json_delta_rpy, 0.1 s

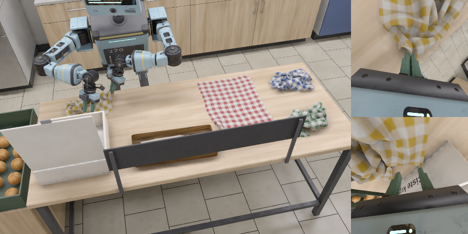R 557 -253 71, 32 -26 -91, 65 76 1, 42. L 383 -112 56, 9 -41 -91, -77 -60 20, 2. Base. Camera 1986 21 1386, -69 11 -71, 19 98 -3

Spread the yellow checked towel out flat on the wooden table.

{"right": {"position": {"x": 1.8, "y": -1.0, "z": -7.3}, "rotation": {"roll": -0.3, "pitch": -0.6, "yaw": 0.3}}, "left": {"grip": 0.00}}
